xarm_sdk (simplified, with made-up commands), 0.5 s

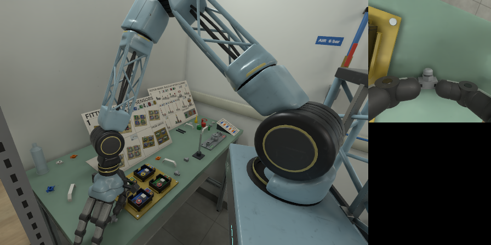R 517 -7 15, -5 16 -99, 18 97 15, 16, tips 0 -23 158, 30 105 172, 0 17 161, -30 105 172. Base. Camera 250 362 584, 12 -89 -43, -98 -17 8
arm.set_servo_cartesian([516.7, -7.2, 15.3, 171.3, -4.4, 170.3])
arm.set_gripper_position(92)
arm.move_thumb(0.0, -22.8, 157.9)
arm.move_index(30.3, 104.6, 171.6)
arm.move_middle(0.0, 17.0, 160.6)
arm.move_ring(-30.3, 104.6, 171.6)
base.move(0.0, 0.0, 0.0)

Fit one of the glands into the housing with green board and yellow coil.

arm.set_servo_cartesian([516.9, -8.2, 29.2, 171.3, -4.5, 168.8])
arm.set_gripper_position(9)
arm.move_thumb(0.0, -19.1, 156.8)
arm.move_index(30.3, 98.7, 175.3)
arm.move_middle(0.0, 9.9, 157.3)
arm.move_ring(-30.3, 94.8, 175.9)
